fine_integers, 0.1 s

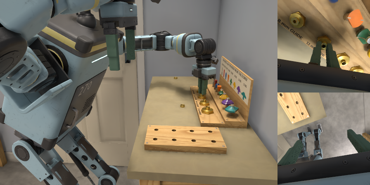R 345 -275 301, 1 0 -100, 0 -100 0, 110. L 546 253 49, 1 0 -100, 62 -79 0, 13. Base. Camera 509 -752 396, -25 91 -33, 97 25 -4
34528,-27543,30115,31369,11,144,11000,54562,25261,4887,-29679,-10255,-152,1323,0,0,0

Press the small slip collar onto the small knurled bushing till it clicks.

34856,-27468,30077,31362,11,103,11000,54703,25313,4689,-29624,-10235,-38,1324,1,-6,-2
